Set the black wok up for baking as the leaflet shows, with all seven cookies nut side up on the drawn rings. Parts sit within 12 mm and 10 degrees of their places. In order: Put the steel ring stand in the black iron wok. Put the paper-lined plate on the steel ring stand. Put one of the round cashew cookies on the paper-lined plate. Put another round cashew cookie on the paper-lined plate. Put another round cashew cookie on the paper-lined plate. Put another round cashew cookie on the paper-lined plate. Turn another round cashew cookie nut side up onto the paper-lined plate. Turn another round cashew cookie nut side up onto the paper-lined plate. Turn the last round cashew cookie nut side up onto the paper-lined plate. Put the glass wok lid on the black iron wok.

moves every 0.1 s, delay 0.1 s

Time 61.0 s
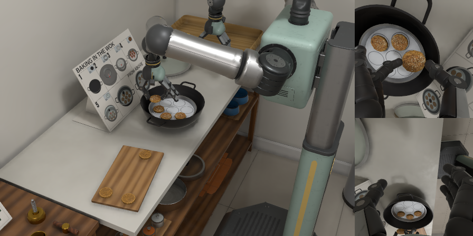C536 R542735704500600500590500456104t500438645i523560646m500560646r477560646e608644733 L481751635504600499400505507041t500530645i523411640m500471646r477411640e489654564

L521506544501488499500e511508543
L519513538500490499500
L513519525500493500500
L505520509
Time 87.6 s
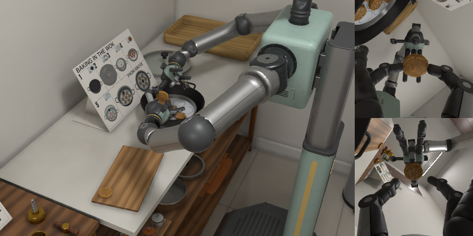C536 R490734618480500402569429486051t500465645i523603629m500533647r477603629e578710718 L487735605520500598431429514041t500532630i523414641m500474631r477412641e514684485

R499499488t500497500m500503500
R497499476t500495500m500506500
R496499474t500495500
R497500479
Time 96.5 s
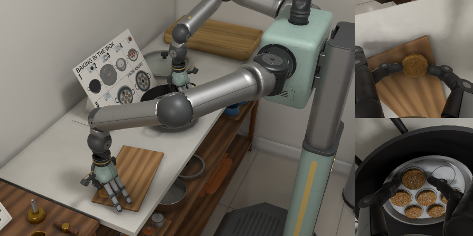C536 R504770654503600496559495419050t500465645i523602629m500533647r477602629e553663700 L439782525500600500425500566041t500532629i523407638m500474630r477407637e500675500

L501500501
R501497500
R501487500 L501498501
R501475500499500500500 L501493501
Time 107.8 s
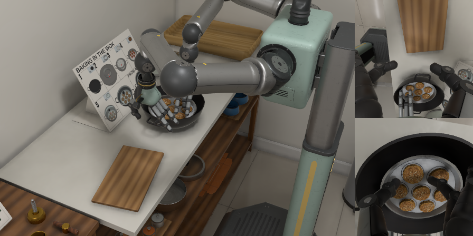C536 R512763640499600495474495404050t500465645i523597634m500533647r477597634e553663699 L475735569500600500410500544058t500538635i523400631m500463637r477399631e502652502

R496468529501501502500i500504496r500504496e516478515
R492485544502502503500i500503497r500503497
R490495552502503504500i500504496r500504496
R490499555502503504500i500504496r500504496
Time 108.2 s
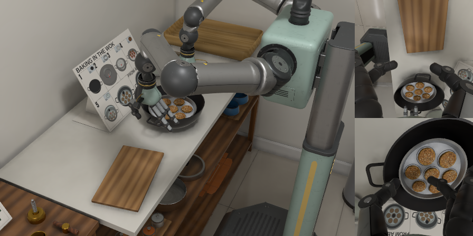C536 R509751654495600497472496404050t500465645i523599633m500533647r477599633e560653706 L475735569500600500410500544058t500538635i523400631m500463637r477399631e502652503

R490500555502503504500i500504496r500504496
R490500553502503504500i500504496r500504496
R490499552503503504500i500504496r500504496e517499515
R490499554503502504500e516499513
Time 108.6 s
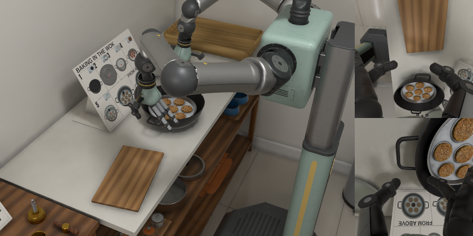C536 R504751678489599500468497405050t500465645i523598633m500533647r477598633e569654716 L475735569500600500410500544058t500538635i523400631m500463637r477399631e502652502

R490500553502502504500e515502513
R490500554502503505500e514504512
R490500552503503505500i500504496r500504496e512504510
R490500552503503504500e509505508
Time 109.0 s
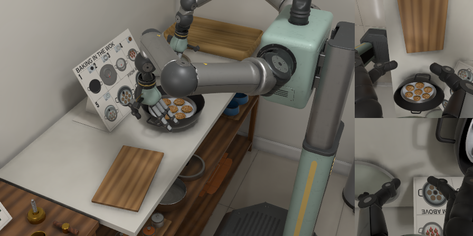C536 R499752702483598504465498406050t500465645i523598633m500533647r477598633e576654722 L475735569500600500410500544058t500538635i523400631m500463637r477399631e502652502

R490500553502503504500e508505507
R489500553502502505500e505506505
R490500553503502505500i500504496r500504496
R490499552503503504500
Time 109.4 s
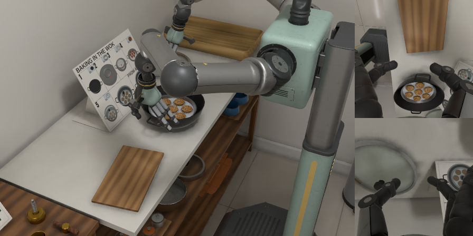C536 R494752722478597507462498408050t500465645i523598633m500533647r477598633e580656725 L475735569500600500410500544058t500538635i523400631m500463637r477399631e502652502

R490500553503503504500
R490500552503503505500
R489503551503503505500r500504496
R491507546502502504500i500504496
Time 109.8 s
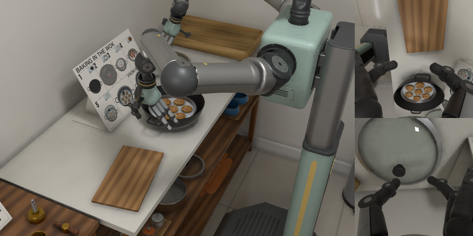C536 R488752748472595513457499410050t500465645i523597634m500533647r477597634e580660726 L475735569500600500410500544058t500538635i523400631m500463637r477399631e502652502

R494515531
R498520515501501502500
R500514503r500504497
Ri500504497
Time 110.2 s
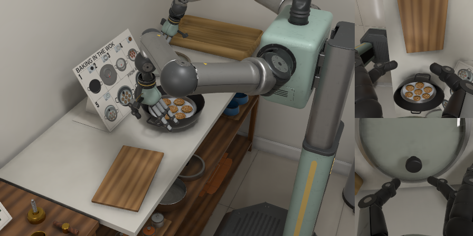C536 R486759760469594514456499410050t500465645i523597634m500533647r477597634e576667725 L475735570500600500410500544058t500538635i523400631m500463637r477399631e502652502

R501499498501500500500
R502499499r500504496
R501501499t500498500i500504496m500502500
R502508499r500504497
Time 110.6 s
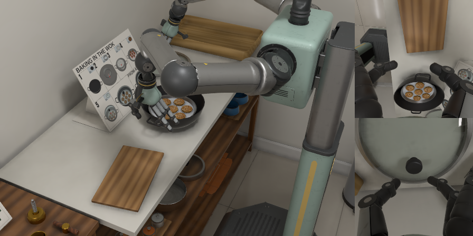C536 R486759760469594515456500410050t500465645i523599632m500533647r477600632e577667725 L475735569500600500410500544058t500538635i523400631m500463637r477399631e502652502

R503517498i500504497
R503521498
R502521498r500501499
R501518499i500501499
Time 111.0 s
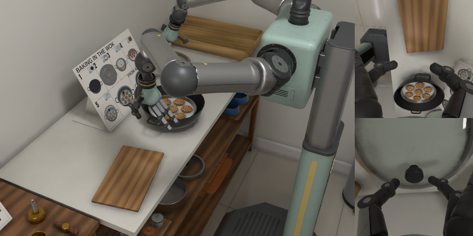C536 R486767759469594515456500410053t500464645i523602630m500535647r477603629e576671725 L475735569500600500410500544058t500538635i523400631m500463637r477399631e502652502

R501514499
R502507499
hold
R502499500
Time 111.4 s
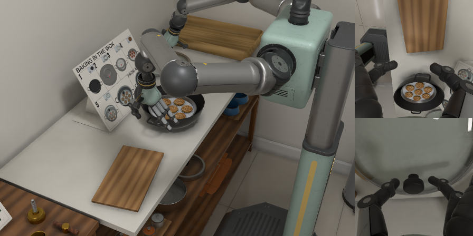C536 R486772759469594515456500410054t500463645i523602629m500535647r477602629e575675725 L475735569500600500410500544058t500538635i523400631m500463637r477399631e502652502

hold
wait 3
R502499498
hold
hold
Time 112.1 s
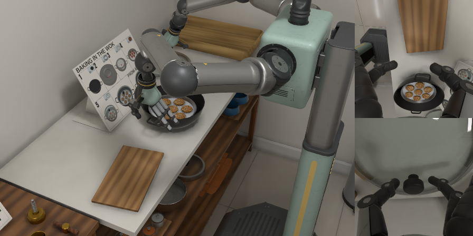C536 R486772759469594515456500410054t500463645i523602629m500535647r477602629e575675725 L475735569500600500410500544058t500538635i523400631m500463637r477399631e502652502

R501499500
hold
R501492500
R501480499
R501471499
R502471499
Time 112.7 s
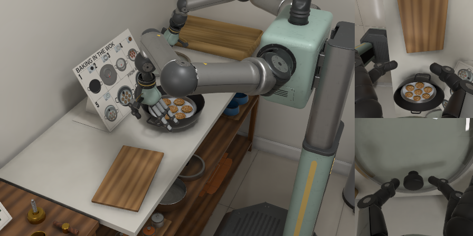C536 R486768759469594515456500410054t500463645i523602629m500535647r477602629e576672725 L475735570500600500410500544058t500538635i523400631m500463637r477399631e502652502

R501478500
R501490500
hold
hold
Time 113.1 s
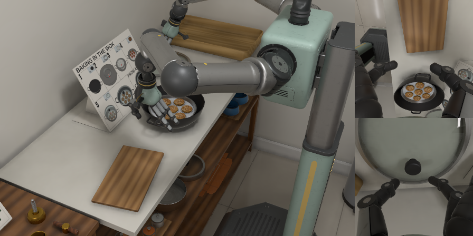C536 R486760759469594515456500410054t500463645i523602629m500535647r477602629e577668726 L475735569500600500410500544058t500538635i523400631m500463637r477399631e502652502

hold
R502508499
R502517500
R501521500
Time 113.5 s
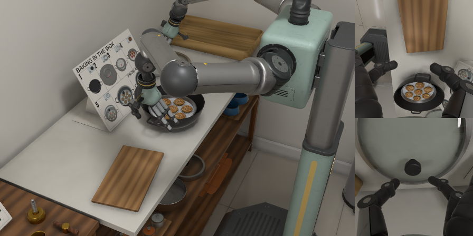C536 R486761759469594515456500410054t500463645i523602629m500535647r477602629e577668726 L475735569500600500410500544058t500538635i523400631m500463637r477399631e502652502

R501519500
R501517499
R501513499
R501507499
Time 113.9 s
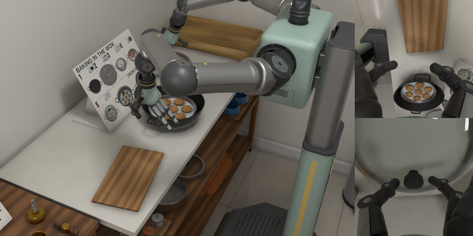C536 R486770759470594515456500410054t500463645i523602629m500535647r477602629e576674725 L475735570500600500410500544058t500538635i523400631m500463637r477399631e502652502

hold
hold
R502486500
R502473500
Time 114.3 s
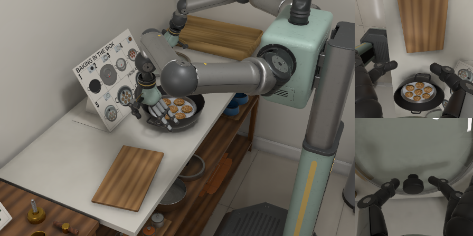C536 R486772759469594515456500410054t500463645i523602629m500535647r477602629e575675725 L475735569500600500410500544058t500538635i523400631m500463637r477399631e502652502

R501469500
R502474499
R501484499
hold
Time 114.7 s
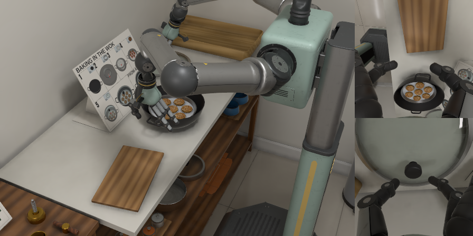C536 R487761759469594515456500410054t500463645i523602629m500535647r477602629e578669726 L475735569500600500410500544058t500538635i523400631m500463637r477399631e502652502

hold
R501499500
hold
hold
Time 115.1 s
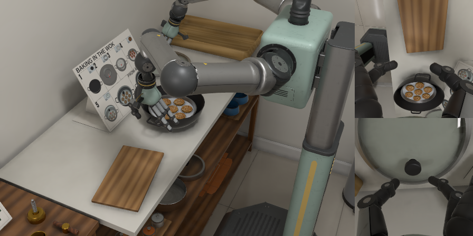C536 R486760759469594515456500410054t500463645i523602629m500535647r477602629e578668726 L475735570500600500410500544058t500538635i523400631m500463637r477399631e502652502

hold
R501498500
hold
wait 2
R502508499
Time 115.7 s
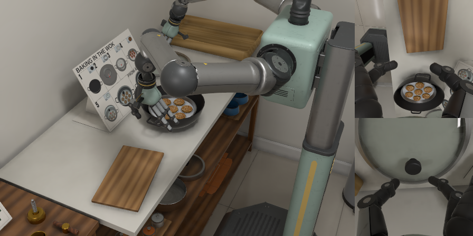C536 R486760759469594515456500410054t500463645i523602629m500535647r477602629e578668726 L475735569500600500410500544058t500538635i523400631m500463637r477399631e502652502

R502518499
R502522500
R502520500
R501517500e492509497
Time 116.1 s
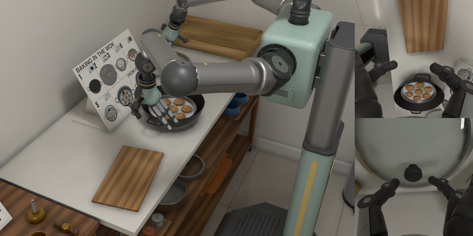C536 R487766759470594515456500410054t500463645i523602629m500535647r477602629e577672726 L475735569500600500410500544058t500538635i523400631m500463637r477399631e502652502

R501514499
R501507499
hold
hold
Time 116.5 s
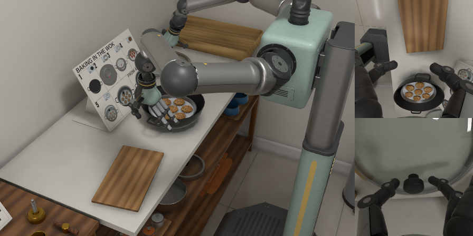C536 R486772759469594515456500410054t500463645i523602629m500535647r477602629e575675725 L475735569500600500410500544058t500538635i523400631m500463637r477399631e502652502

hold
R501486499
R501473499
R502469500
R502473500
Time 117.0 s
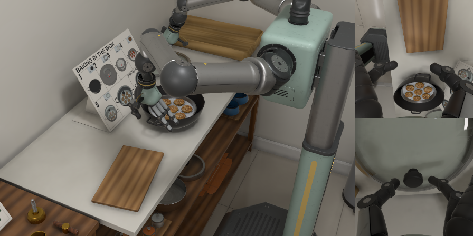C536 R486767759469594515456500410054t500463645i523602629m500535647r477602629e577672725 L475735570500600500410500544058t500538635i523400631m500463637r477399631e502652502

R502483500
hold
hold
hold
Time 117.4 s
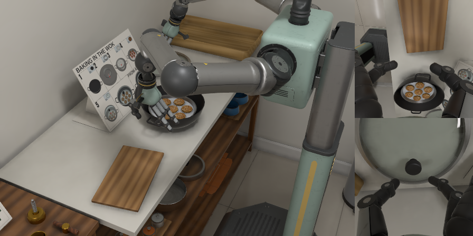C536 R487759759469594515456500410054t500463645i523602629m500535647r477602629e578668726 L475735569500600500410500544058t500538635i523400631m500463637r477399631e502652502

hold
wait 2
R501500499
hold
hold
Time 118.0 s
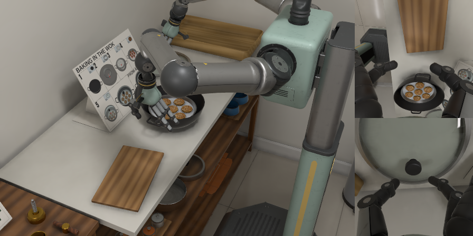C536 R487760759469594515456500410054t500463645i523602629m500535647r477602629e578668726 L475735569500600500410500544058t500538635i523400631m500463637r477399631e502652502

hold
R501508500
R501517500
R501521500
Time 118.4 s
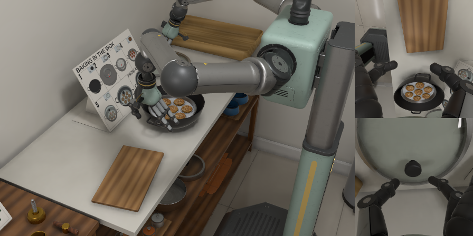C536 R486763759469594515456500410054t500463645i523602629m500535647r477602629e577669726 L475735569500600500410500544058t500538635i523400631m500463637r477399631e502652502

R501519500
R502517499
R502514500
R501507500
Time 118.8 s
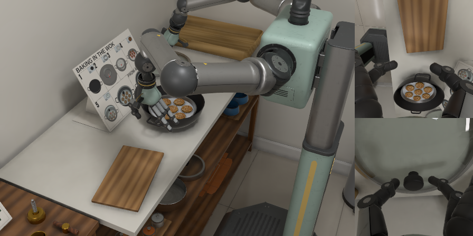C536 R487771759470594515456500410054t500463645i523602629m500535647r477602629e576674725 L475735569500600500410500544058t500538635i523400631m500463637r477399631e502652502

hold
hold
R501486499
R501473499
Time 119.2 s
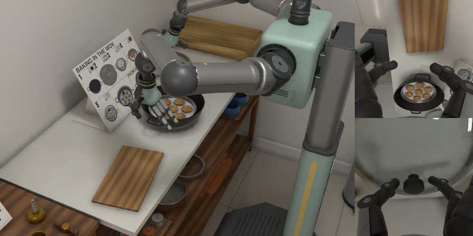C536 R487772759470594515456500410054t500463645i523602629m500535647r477602629e576676725 L475735569500600500410500544058t500538635i523400631m500463637r477399631e502652502

R501469499
R502473500e500485499
R502484500e498491498
Re496498497
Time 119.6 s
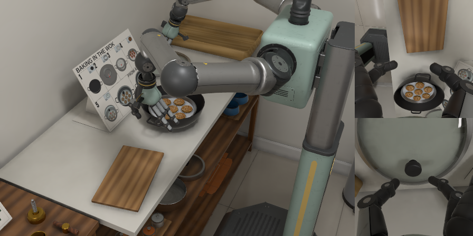C536 R486760759469594515456500410054t500463645i523602629m500535647r477602629e578669726 L475735569500600500410500544058t500538635i523400631m500463637r477399631e502652502

hold
hold
R501508500
R502517500
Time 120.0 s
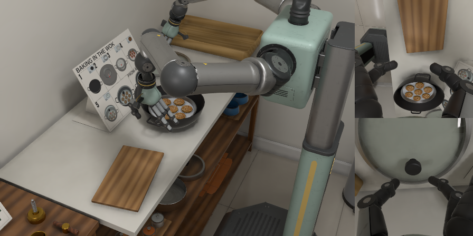C536 R486760759469594515456500410054t500463645i523602629m500535647r477602629e577668726 L475735569500600500410500544058t500538635i523400631m500463637r477399631e502652502

R502521500
R501519500
R501518499
R501514499
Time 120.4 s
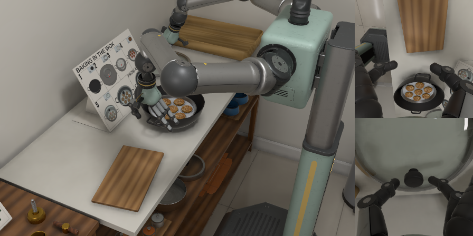C536 R486769759470594515456500410054t500463645i523602629m500535647r477602629e576673725 L475735569500600500410500544058t500538635i523400631m500463637r477399631e502652502

R501507499
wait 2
Rt500502500m500498500
Rt500505500m500495500
Rt500508500m500491500
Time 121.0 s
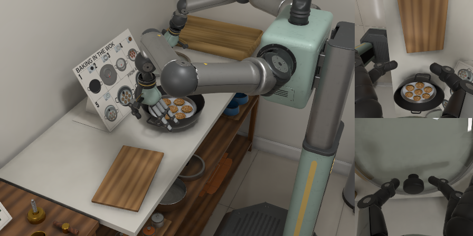C536 R486772759469594515456500410053t500464645i523602629m500535647r477602629e575675725 L475735569500600500410500544058t500538635i523400631m500463637r477399631e502652502

Rt500511500m500489500
Rt500512500m500488500
Rt500512500m500488500
Rt500503500
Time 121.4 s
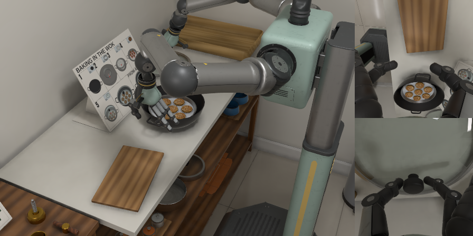C536 R486772759469594515456500410034t500473645i523602629m500525647r477602629e575675725 L475735569500600500410500544058t500538635i523400631m500463637r477399631e502652502

Rt500508497i500498502m500487495r500498502
Rt500518492i500494505m500473487r500494505
Rt500526488m500465480
R501498499i500494505m500467482r500494505
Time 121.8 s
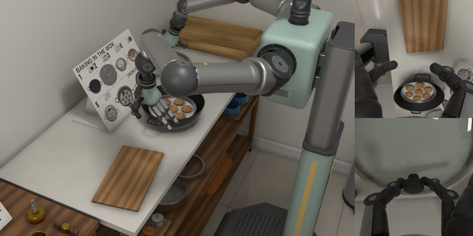C536 R486772759469594515456500410026t500475645i523601631m500519646r477601631e575675725 L475735569500600500410500544058t500538635i523400631m500463637r477399631e502652502

R501488499t500526489i500494505m500465482r500494505
R502477498i500494505r500494505
R505463491i500493505r500493505
R511455481e516470508
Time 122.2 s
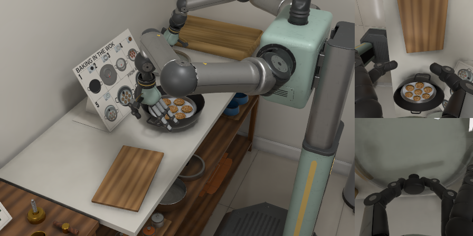C536 R486769759470594515456500410024t500477644i523594637m500518645r477594637e576673725 L475735570500600500410500544058t500538635i523400631m500463637r477399631e502652502

R516455470
R520462462i500498501r500498501
R521465458499500500500i500498501r500498501
R520466458i500497501r500497501
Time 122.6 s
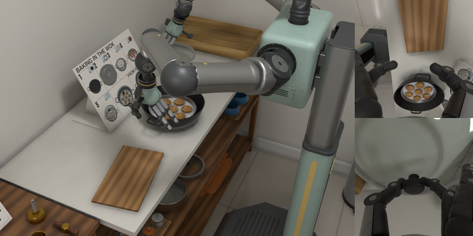C536 R492752747469594516456500410024t500477644i523589640m500518645r477588640e586661730 L475735569500600500410500544058t500538635i523400631m500463637r477399631e502652502

R518470456i500497502r500496502
R517474453i500496502r500496502e505484498
R515479449i500495502r500495503e500486496
R512485447i500498501e494489494
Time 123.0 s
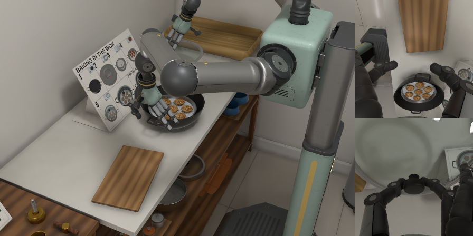C536 R500739728469594515456500410024t500477644i523585642m500518645r477584642e594654732 L475735570500600500410500544058t500538635i523400631m500463637r477399631e502652502

R508491446i500497501e486491491
R506496445i500496502e479493488
R504498444e475494485
R503499445e472494482
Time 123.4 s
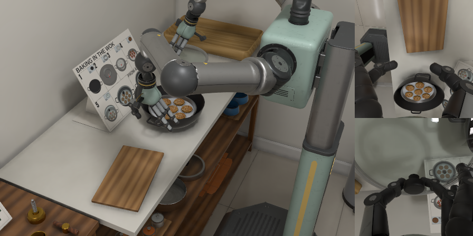C536 R504736705469594515456500410024t500477644i523581644m500518645r477581644e589649728 L475735570500600500410500544058t500538635i523400631m500463637r477399631e502652502

R501500445e468495478
R498501445e465496474
R495501445e465489467
R493502446e465486461
